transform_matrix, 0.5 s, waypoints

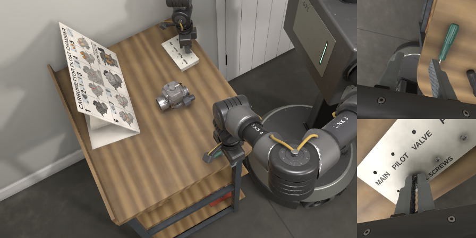R 460 -340 814, 0 0 -100, -26 -97 0, 6. L 469 208 889, 0 0 -100, 22 -98 0, 40. Base. Camera 623 654 1989, -3 -50 -86, -96 26 -12
right matrix: 0.966 -0.258 -0.003 0.460 -0.258 -0.966 -0.003 -0.340 -0.002 0.004 -1.000 0.814; gripper: 0.006
left matrix: 0.976 0.217 0.002 0.469 0.217 -0.976 0.003 0.208 0.003 -0.002 -1.000 0.889; gripper: 0.040
base: 0.000 0.000 0.000

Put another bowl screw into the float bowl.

right matrix: 0.968 -0.249 -0.004 0.461 -0.249 -0.968 -0.003 -0.340 -0.003 0.004 -1.000 0.836; gripper: 0.000
